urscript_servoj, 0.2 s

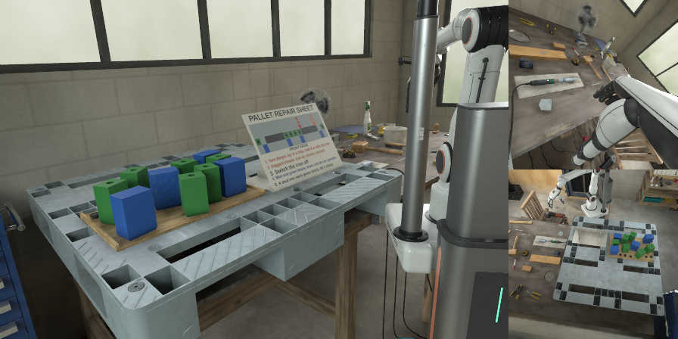R joints 0 -17 114 -15 54 -14, 538 24 1194, 0 0 -100, 100 0 0, 136, tips 21 -16 175, 30 148 177, 6 149 178, -18 150 173, -40 147 146. Torso joints 522. Base. Camera -981 390 1396, 94 20 -28, 19 -98 -6
servoj([-0.0027, -0.3003, 1.9822, -0.2532, 0.9499, -0.2482])
rq_move(0)
set_thumb([0.021, -0.016, 0.175])
set_index([0.030, 0.148, 0.177])
set_middle([0.006, 0.149, 0.178])
set_ring([-0.018, 0.150, 0.173])
set_little([-0.040, 0.147, 0.146])
set_torso([0.522])
set_base([0.000, 0.000, 0.0000])

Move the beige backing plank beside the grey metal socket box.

servoj([-0.0033, -0.2998, 1.9812, -0.2552, 0.9506, -0.2472])
set_base([0.007, -0.012, 0.0401])
